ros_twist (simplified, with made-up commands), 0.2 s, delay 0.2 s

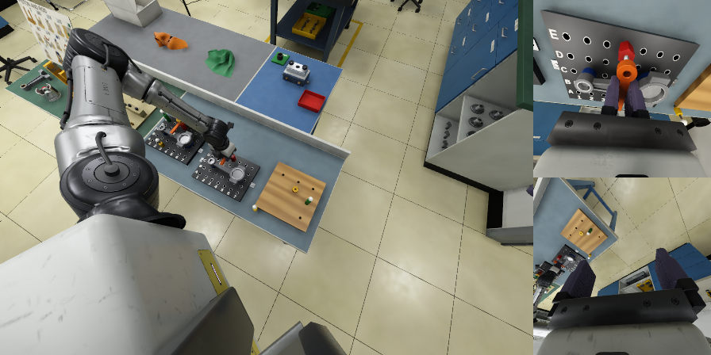R 555 -146 565, 0 0 -100, 0 -100 0, 94. L 243 462 87, 0 0 -100, 49 -87 0, 13. Base. Head 57 69. Camera 190 47 794, 19 30 -93, 84 -54 0

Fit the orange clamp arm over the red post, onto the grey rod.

right_twist: {linear: {x: 0.000, y: 0.000, z: 0.000}, angular: {x: 0.00, y: 0.00, z: 0.00}}
right_gripper: {position: 0.094}
left_twist: {linear: {x: -0.003, y: -0.002, z: -0.029}, angular: {x: 0.00, y: 0.00, z: 0.00}}
left_gripper: {position: 0.000}
cmd_vel: {linear: {x: 0.000, y: 0.000}, angular: {z: 0.00}}
head: {pan: 0.00, tilt: 0.00}
